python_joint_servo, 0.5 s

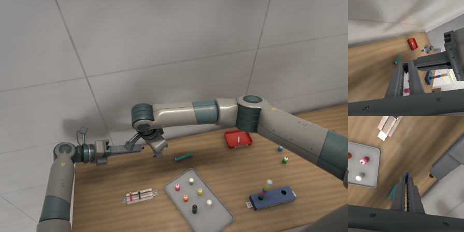R joints 72 -4 -79 72 -118 102 -31, 626 107 110, 9 -13 -99, 97 25 5, 5. L joints 48 38 -46 67 -57 80 164, 663 175 137, -8 -93 -36, -37 -30 88, 11. Torso joints 733. Base. Camera 108 246 928, 61 -26 -75, -43 -90 -4
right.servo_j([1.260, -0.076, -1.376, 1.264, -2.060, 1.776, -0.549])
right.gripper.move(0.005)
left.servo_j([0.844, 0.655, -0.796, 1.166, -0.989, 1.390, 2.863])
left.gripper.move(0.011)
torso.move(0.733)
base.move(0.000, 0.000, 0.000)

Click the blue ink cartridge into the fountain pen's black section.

right.servo_j([1.261, -0.066, -1.285, 1.134, -2.020, 1.764, -0.378])
right.gripper.move(0.000)
left.gripper.move(0.000)
